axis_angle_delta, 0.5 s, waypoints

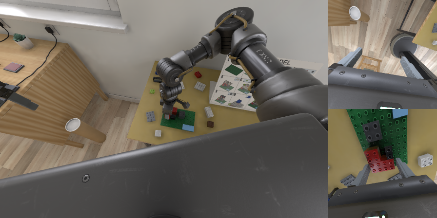R 390 -100 45, 0 0 -100, -91 42 0, 74. L 382 406 321, 0 0 -100, -33 -94 0, 110. Camera 112 -13 627, 45 -10 -89, -21 -98 0

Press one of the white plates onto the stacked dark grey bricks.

right position: 0.1 -0.1 2.1; rotation: -0.01 0.05 1.00 1.5
left position: 0.0 0.0 -0.1
